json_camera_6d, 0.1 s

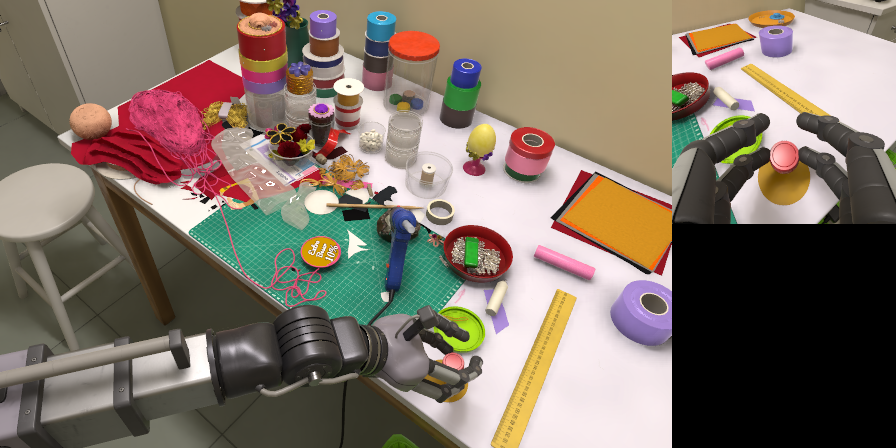R 170 183 721, 83 18 53, 26 72 -65, 24, tips 18 -20 147, 18 20 146, -18 21 147, -18 -21 147. Camera 729, 2 -67 -74
{"arm": {"position": [0.170, 0.183, 0.721], "rotation": [0.497, -0.673, -0.547, 0.259, 0.717, -0.647], "gripper": 0.024, "thumb": [0.018, -0.020, 0.147], "index": [0.018, 0.020, 0.146], "middle": [-0.018, 0.021, 0.147], "ring": [-0.018, -0.021, 0.147]}}

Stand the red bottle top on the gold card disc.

{"arm": {"position": [0.169, 0.197, 0.737], "rotation": [0.486, -0.676, -0.554, 0.259, 0.717, -0.647], "gripper": 0.024, "thumb": [0.018, -0.020, 0.146], "index": [0.018, 0.020, 0.146], "middle": [-0.018, 0.008, 0.143], "ring": [-0.018, -0.008, 0.142]}}
